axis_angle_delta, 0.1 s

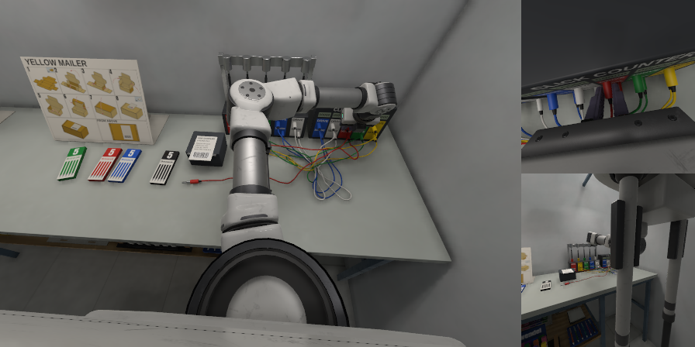R 838 -286 86, 50 -1 -86, 0 -100 2, 16. Base. Head 4 54. Camera 243 4 583, 59 4 -81, 6 -100 0

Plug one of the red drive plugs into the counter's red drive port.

position: -0.1 0.1 0.0; rotation: 0.59 0.75 0.29 0.3; gripper: 2.6
head: -0.2 -0.1
